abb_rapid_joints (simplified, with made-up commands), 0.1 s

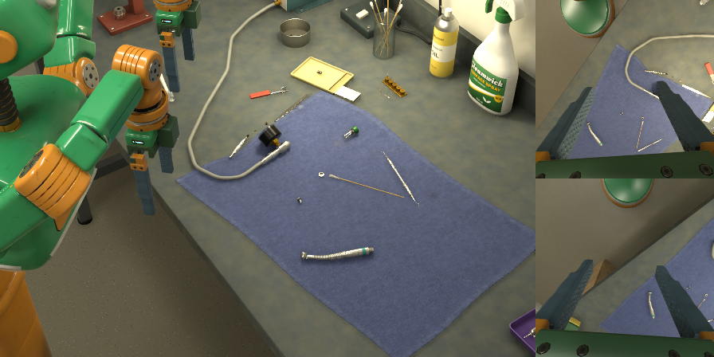R joints 135 8 -92 87 -46 96 -100, 279 3 257, 0 0 -100, 0 100 0, 80. L joints 18 132 10 111 140 -99 22, 234 280 262, 0 0 -100, 0 100 0, 80. Torso joints 835. Camera 689 -887 1215, -18 69 -70, 97 22 -4
T_ROB_R: MoveAbsJ [134.8,8.4,-92.4,86.7,-45.9,96.4,-100.1], v10, fine, tool0;
T_ROB_R: g_MoveTo 80.0;
T_ROB_L: MoveAbsJ [17.7,132.5,9.8,111.3,139.7,-99.0,22.4], v10, fine, tool0;
T_ROB_L: g_MoveTo 80.0;
Set_torso [835.3];

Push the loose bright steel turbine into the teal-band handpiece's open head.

T_ROB_R: MoveAbsJ [135.2,8.3,-92.2,85.9,-45.6,97.2,-100.4], v200, fine, tool0;
T_ROB_L: MoveAbsJ [17.4,133.0,10.1,110.2,140.1,-99.5,21.8], v200, fine, tool0;
Set_torso [811.3];
